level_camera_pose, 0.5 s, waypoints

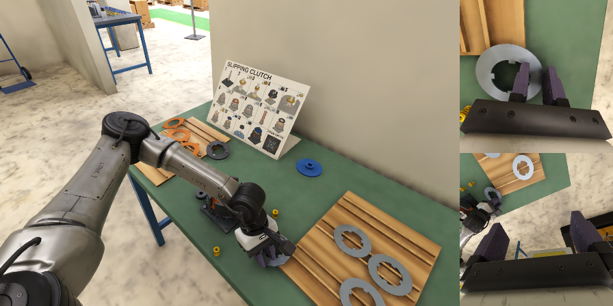R 320 177 109, 0 100 0, 51 0 -86, 94. L 90 586 268, 29 91 -30, -85 10 -51, 23. Base. Camera 613, 0 65 76, 100 0 0
R580544277500600500551500414094 L522647317529591470415510449023 B500500500

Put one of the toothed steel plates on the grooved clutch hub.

L517618323525594476420506441013
